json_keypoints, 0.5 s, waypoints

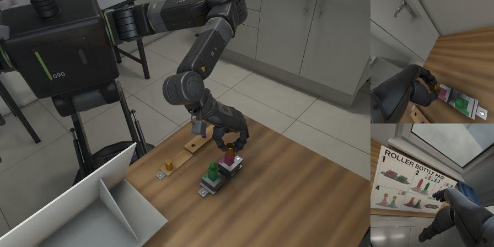R 453 -138 283, 0 0 -100, 100 0 0, 96, tips 15 -12 123, 21 106 124, 4 106 125, -13 107 122, -28 104 102. L 523 348 97, -1 0 -100, -25 -97 0, 14, tips 16 -33 123, 24 -61 125, 6 -61 125, -10 -40 64, -21 -39 58. Base. Camera 944 115 641, -70 20 -69, 35 93 -9
{"right": {"points": [453.7, -138.2, 402.7, 395.3, -138.3, 282.9, 511.3, -138.3, 282.5], "thumb": [14.9, -12.0, 123.1], "index": [21.1, 105.6, 124.2], "middle": [4.0, 106.3, 125.3], "ring": [-12.5, 106.7, 121.6], "little": [-28.1, 104.4, 102.2]}, "left": {"points": [523.8, 348.5, 217.4, 519.0, 332.2, 97.5, 527.4, 364.6, 97.4], "thumb": [15.9, -32.8, 123.4], "index": [24.1, -61.4, 125.1], "middle": [6.0, -61.4, 124.7], "ring": [-9.9, -39.9, 63.6], "little": [-21.0, -38.8, 57.5]}, "base": [0.0, 0.0, 0.000]}

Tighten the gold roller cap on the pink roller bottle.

{"right": {"points": [453.2, -137.4, 403.2, 394.8, -137.5, 283.4, 510.8, -137.5, 283.0]}, "left": {"points": [520.9, 349.9, 217.5, 511.3, 345.8, 97.5, 530.3, 352.1, 97.5], "thumb": [17.7, -58.4, 112.7], "index": [21.7, -47.1, 119.9], "middle": [5.5, -48.4, 118.7], "ring": [-9.8, -40.8, 58.1], "little": [-20.6, -39.7, 52.9]}}
